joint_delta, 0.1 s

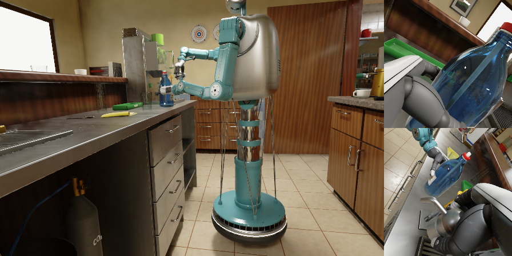R joints 85 34 -72 61 109 -80 -62, 562 -188 1100, 0 0 -100, 6 100 0, 36, tips 15 21 124, 21 73 125, 4 71 125. L joints 6 10 -22 104 -5 -24 97, 532 76 992, 55 -80 -25, -82 -57 0, 96, tips 15 8 124, 21 -102 126, 4 -104 125. Torso joints 396. Base. Camera -274 1358 1026, 43 -89 -18, -90 -43 -4

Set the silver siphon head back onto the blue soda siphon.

R547475507532492492597485t503532489i499478494m501490497 L504494499493497500499484t500498501i500499500m500505500 B500500500
